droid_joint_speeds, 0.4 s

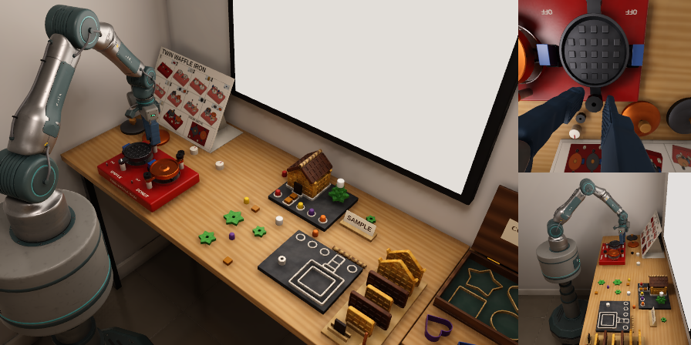R joints -26 42 101 0 38 37, 536 244 102, -1 -1 -100, 19 98 -1, 33. Torso joints 271. Base. Camera -185 -1105 1139, 53 56 -63, 73 -68 0

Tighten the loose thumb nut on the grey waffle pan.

[-0.01, -0.02, 0.05, -0.02, -0.03, -0.85, 0.86, 0.000, 0.000, 0.000, 0.000]
